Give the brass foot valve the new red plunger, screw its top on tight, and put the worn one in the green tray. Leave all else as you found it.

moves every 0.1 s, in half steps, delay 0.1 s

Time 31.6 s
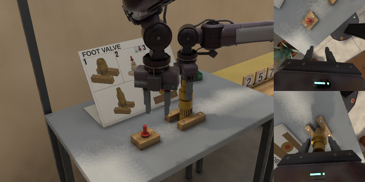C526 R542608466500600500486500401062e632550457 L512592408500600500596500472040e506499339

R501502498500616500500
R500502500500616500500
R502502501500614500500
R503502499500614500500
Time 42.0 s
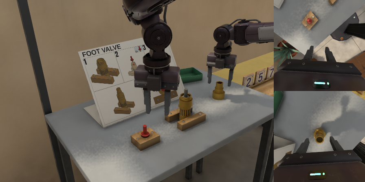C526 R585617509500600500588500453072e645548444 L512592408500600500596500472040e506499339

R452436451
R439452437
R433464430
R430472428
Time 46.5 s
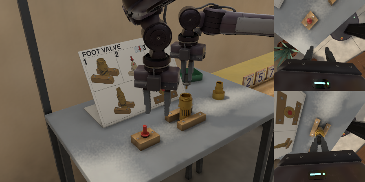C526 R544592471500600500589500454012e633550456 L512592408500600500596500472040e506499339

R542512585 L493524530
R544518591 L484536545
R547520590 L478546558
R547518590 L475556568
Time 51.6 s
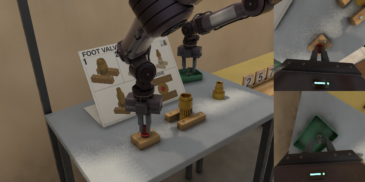C526 R563625564500600500589500454040e610534496 L503625435500600500596500472011e512516373

R501474498e503512484 L501474498e487482494
R503450495e509520471 L501454498
R510434483500500500532 L504434500
R527448455 L516428509
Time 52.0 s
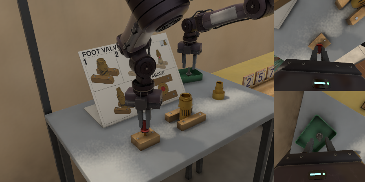C526 R563619564500600500589500453040e611537493 L503618435500600500596500472011e510512371

R547472427 L529430522
R555492413 L550442539
R555502409 L566452553
R550506406 L574462559e504478563
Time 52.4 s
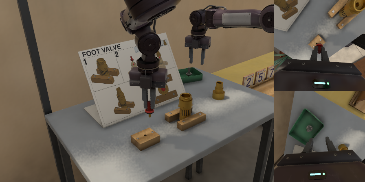C526 R571611550500600500589500454051e622546476 L510603440500600500596500472011e508508371

R544506404 L575466561e502456578
R537506400 L577472562e509456581
R531504400 L577480562e520464582
R526504406 L572490558e528476577
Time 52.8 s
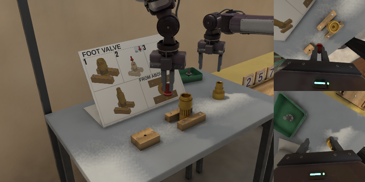C526 R581612529500600500589500454072e633550456 L526595454500600500596500472011e509501387

R521504417 L563496549e533494562
R515504439 L546500534e527502541
R509504462 L528502522502500501500
R504502482 L514502509
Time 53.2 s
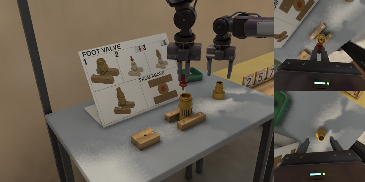C526 R585612512500600500589500454072e644548444 L540593465500600499596500472011e516499401

hold
R501502498 L501502498
hold
L501502498
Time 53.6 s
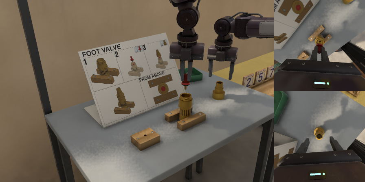C526 R586612509500600500589500454072e645547442 L542594466500600500596500472011e517499402

L503508499
R501504498 L503520499
R501514498 L503530497
R502528501 L505536498
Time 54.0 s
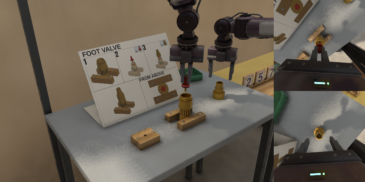C526 R586613509500600500589500454072e645547442 L542597466500600500596500472011e518500403

R504548502500502500500 L503534499
R502564501 L501530498
R500568500 L501526498
R500564500 L501524498
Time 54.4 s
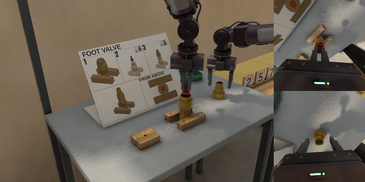C526 R586626510500600500588500453072e645548446 L542604466500600500596500472011e520504403

R503550499 L501522498
R503534499502500501460 L501520498500500500529
R501516498502500501460
R501504498500500500460 L501504498
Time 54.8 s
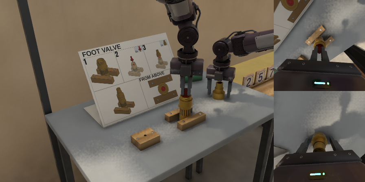C526 R586634510500600500588500453072e645548449 L542608466500600500596500472012e521506404

hold
R502502496500500500460
R501502498500500500490 L501500498
R501500498500500500490 L501498498
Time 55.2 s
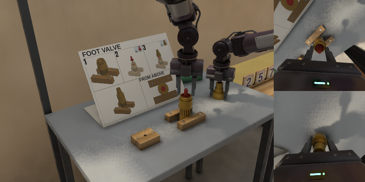C526 R586634510500600500588500453050e644548449 L542608466500600500596500472040e522506404

R501490498500500500490 L501490498
R501474498 L501476498
R499448497 L501452498
R496428494500496500500 L500434491
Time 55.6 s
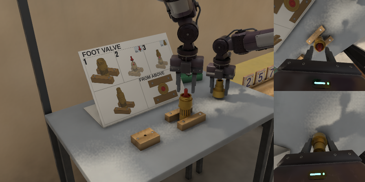C526 R586628510500600500588500453050e645548447 L542602466500600500596500472040e519504403

R491422487500486500500 L485440465e461464469
R484424482500476500500 L469458437e450458451
R476438476500466500500 L460480420e449460434
R470452469500458500500 L457496412e456474424
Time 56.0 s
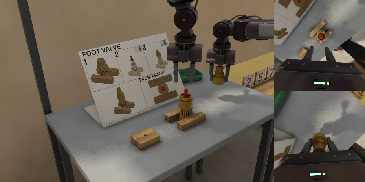C526 R582612506500600500595500469050e646548444 L536592455500600500596501472040e509495392

R463460461500446500500 L456502409e462482416
R456464453500436500500 L456502409
R451466449500430500500 L456500409
R449468448499428502500 L454502408
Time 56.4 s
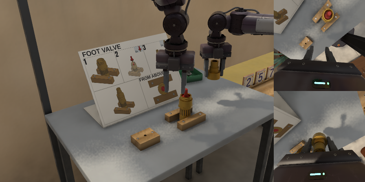C526 R572603497500600501599499517050e644548444 L526592435500600500596500472040e502492372

R449470448497428501500e477504503 L456502409
R449472448498430499500e474504503 L457502412
R449474448500430500500e468504503 L461502418
R448478445499428502500e462502500 L466502429
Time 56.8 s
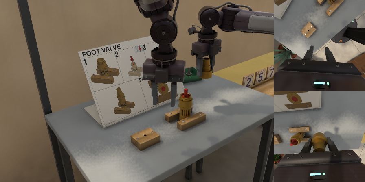C526 R562597487501600500579500561050e641549445 L517592418500600500596500472040e501489357

R447484443499428502500e458502500 L476502452e508496449
R444488441500430500500 L487502470
R445494444500434500500 L496502485
R449498448497440501500
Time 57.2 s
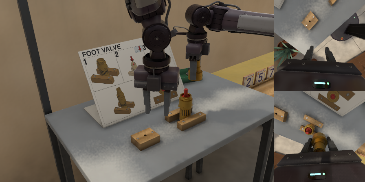C526 R549594474500600501535499594050e632549446 L512592408500600500596500472040e502488344

R463498461497456501500
R477498474500472500500
R492500488
R499500497499498502500
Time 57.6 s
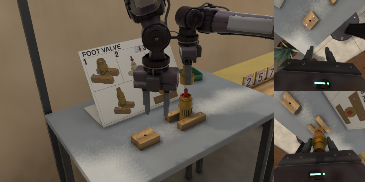C526 R542594466501600500505500600050e624549447 L512592408500600500596500472040e502488344

R502500501
hold
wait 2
R504500502
hold
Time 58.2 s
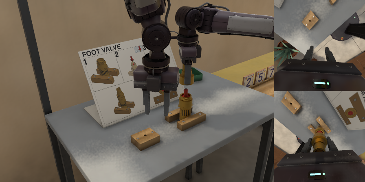C526 R542594466500600500506500600050e625549447 L512592408500600500596500472040e502488344

hold
hold
R502510501
R502520501
R502532501
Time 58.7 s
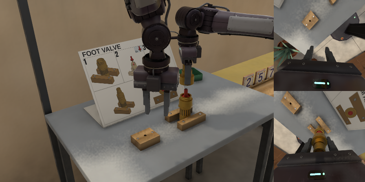C526 R542596466500600500506500600050e625549448 L512592408500600500596500472040e502488344

R500540500
R500534500
R503526499
R503522499 L503500499
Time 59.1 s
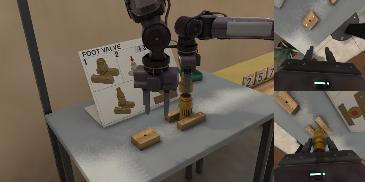C526 R541603467500600500506500600050e626550454 L512592408500600500596500472040e502488344

R503520499
R502518501
R501516498500504500500
R501510498500524500500
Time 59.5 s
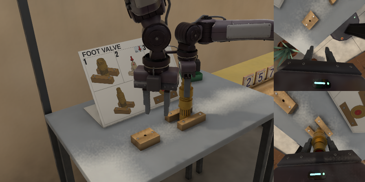C526 R542607467500600500506500600050e627550456 L512592408500600500596500472040e502488344

R502502501502550501500
R502502501500582500500
R502502501500606500500
R502502501500614500500
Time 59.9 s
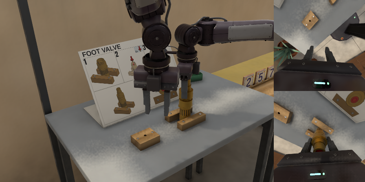C526 R542608466500600500543500590050e628550456 L512592408500600500596500472040e502488344

R502502501500614500500
R502502501500614500500
R503504499500616500500
R503504499501616498500
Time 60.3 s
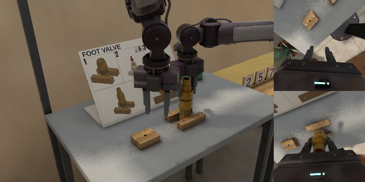C526 R542608467500600499597500524050e631550456 L512592408500600500596500472040e502488344

R503504499501614498500
R503504499501614498500
R503504499501614498500
R501504498500616500500
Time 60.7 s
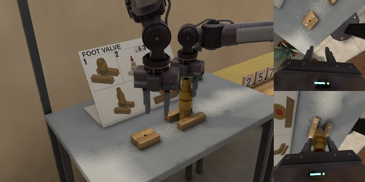C526 R542608467499600500579500439050e632550456 L512592408500600500596500472040e502488344

R501504498500616500500
R501504498500614500500e476498500
R501504498500614500500
R500504500500614500500
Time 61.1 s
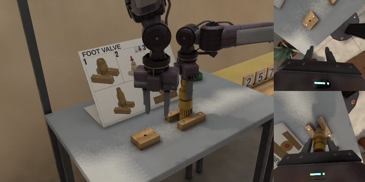C526 R542608466500600500490500400050e628550457 L512592408500600500596500472040e502487344

R500504500500616500500
R500504500500616500500
R500504500500614500500
R500504500500614500500e479498493
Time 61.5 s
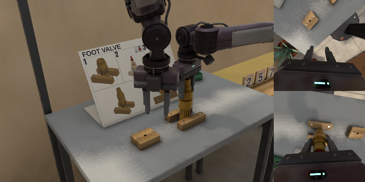C526 R542608466500600500423500437050e624549456 L512592408500600500596500472040e502487344

R500504500500616500500e493500497
R500504500500616500500e496500498
R500504500500614500500e499500497
R500504500500614500500e499500497
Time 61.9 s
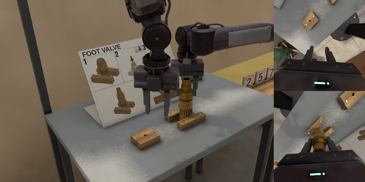C526 R542609466500600500405500532050e621549455 L512592408500600500596500472040e502487344

R502504501500616500500e499502497
R502504501500616500500e496502498
R502504501500610500500e499500497
R502504501500590500500e499500497
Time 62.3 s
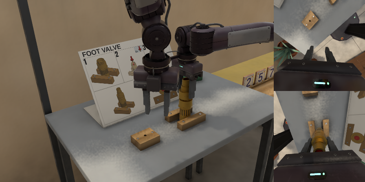C526 R542609466500600500455500589050e621549455 L512592408500600500596500472040e502488344

R502506501500564500512e501500498
R502504501500534500500
hold
R502504501500502500500
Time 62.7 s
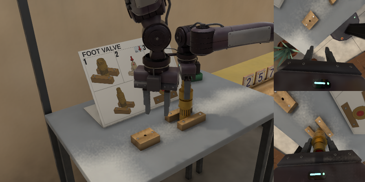C526 R542609466500600500505500600050e621549455 L512592408500600500596500472040e502488344

hold
hold
hold
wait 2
R503502499500474500500
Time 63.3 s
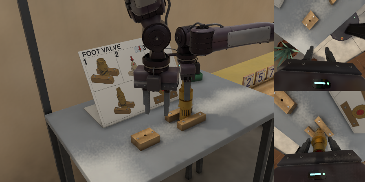C526 R542609467500600500506500600062e621549455 L512592408500600500596500472040e502488344

R503502499500446500500
R502502501500418500500
R502502501499396502500
R502500501499386502500
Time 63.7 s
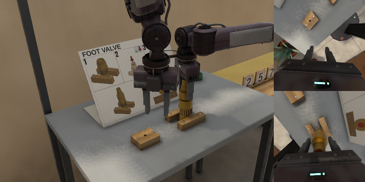C526 R541609466501600500457500590062e625549456 L512592408500600500596500472040e502488344

R502500501500384500500
R502502501500386500500
R503502499499386502500
R503500499499384502500
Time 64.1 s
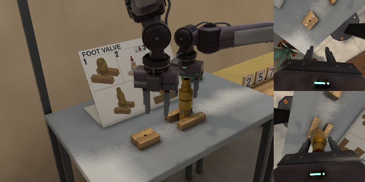C526 R541609467501600500406500534062e628550457 L512592408500600500596500472040e502488344

R502500501500384500500
R502502501500386500500
R500502500498386499500
R501502498498386499500
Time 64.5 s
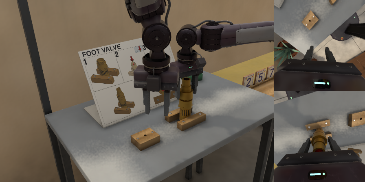C526 R542609467500600501421500438062e631550457 L512592408500600500596500472040e502488344

R501500498500384500500
R503500499500384500500
R502502501500386500500
R502502501497386501500
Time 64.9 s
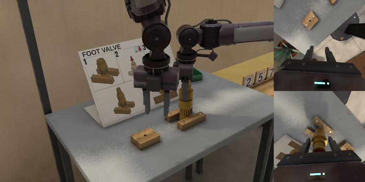C526 R541609466500600501499501400062e631550457 L512592408500600500596500472040e502488344

R502500501498386499500
R503500499500384500500
R503502499500386500500
R501502498500386500500
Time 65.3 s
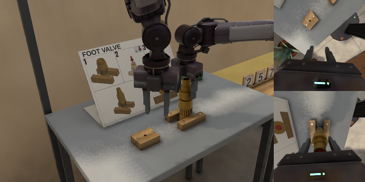C526 R542609467500600500578500437062e628550458 L512592408500600500596500472040e502488344

R500500500500386500500
R503502499498386499500
R503502499498384499500
R502500501500384500500e483498508
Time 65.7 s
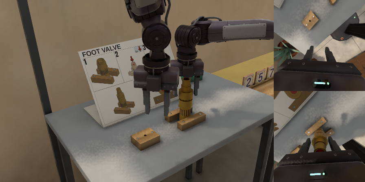C526 R541609466500600500599500510062e624549459 L512592408500600500596500472040e502488344

R502500501500386500500e493500501
R503502499500386500500e496500498
R503502499500388500500e498500499
R502502501500410500500e501500498
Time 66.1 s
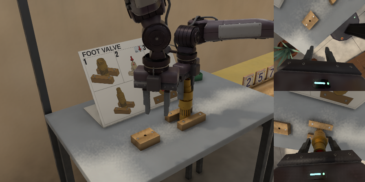C526 R541609466500600500555500584062e621549460 L512592408500600500596500472040e502488344

R502502501500438500460
R503502499500466500460
R503500499500488500460
R503502499
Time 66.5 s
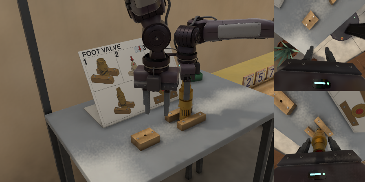C526 R541609467500600500506499600062e621549461 L512592408500600500596500472040e502488344

hold
R502502501499500502460
R502502501500500500490
R502502501500500500490
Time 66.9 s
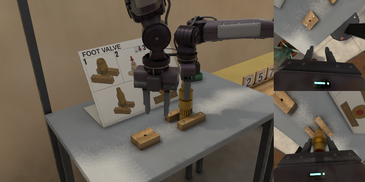C526 R541609466500600500505500600050e621549461 L512592408500600500596500472040e502488344

R502502501500500500490
hold
hold
R502502501500524500500
R502502501500554500500
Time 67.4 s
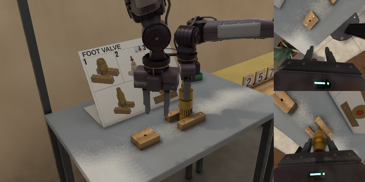C526 R541609466500600500513500599050e621549460 L512592408500600500596500472040e502488344

R502502501500584500500
R502502501500604500500
R503502499500614500500
R501502498500616500500
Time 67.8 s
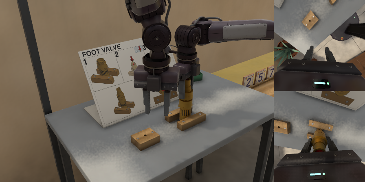C526 R542609467500600500569500572050e624549458 L512592408500600500596500472040e502488344

R501502498500616500500
R501502498500616500500
R501502498500614500500
R501502498500614500500
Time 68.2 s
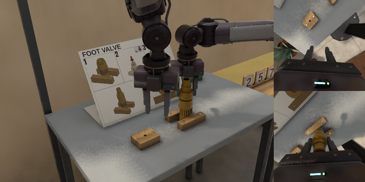C526 R542609467500600500599500490050e629550457 L512592408500600500596500472040e502488344

R500502500500614500500
R498502499500616500500
R498502499500616500500
R498502499500614500500
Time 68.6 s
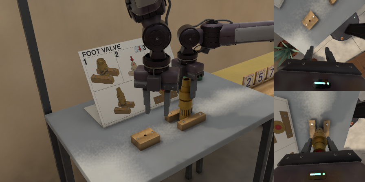C526 R542609467500600500544500410050e632550456 L512592408500600500596500472040e502488344

R498502499500614500500
R498502499501614498500
R497502501501616498500
R497502501500616500500
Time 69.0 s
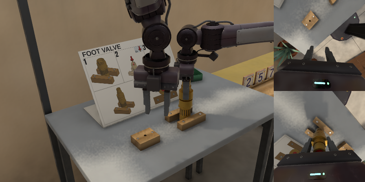C526 R542609466500600500458500409050e631550457 L512592408500600500596500472040e502488344

R497502501502614501500
R499502502502614501500e471498500
R499502502502616501500
R499502502500616500500
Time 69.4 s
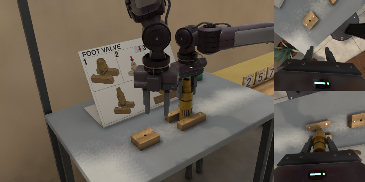C526 R542609466500600500406500466050e627550456 L512592408500600500596500472040e502488344

R499502502500614500500
R499502502500614500500e473496496
R499502502501616498500e483496499
R501502503501614498500e491498500
